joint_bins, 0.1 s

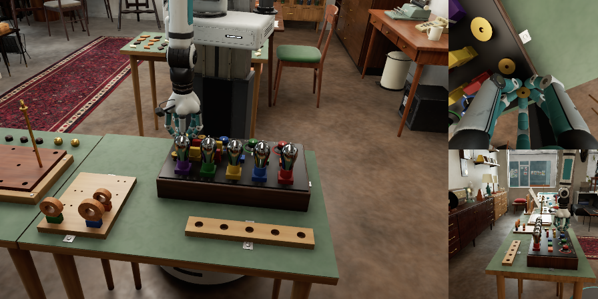R joints -8 40 136 1 4 170, 382 44 91, 0 0 -100, -95 -30 0, 19, tips 0 -18 145, 17 -6 145, 10 14 145, -11 14 145, -16 -6 145. Torso joints 812. Base. Camera 1265 424 633, -82 -23 -53, -29 96 3

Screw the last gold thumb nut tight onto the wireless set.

128 128 128 128 129 126 9 128 124 130 133 126 131 131 132 131 125 132 130 122 127 131 128 128 128 128
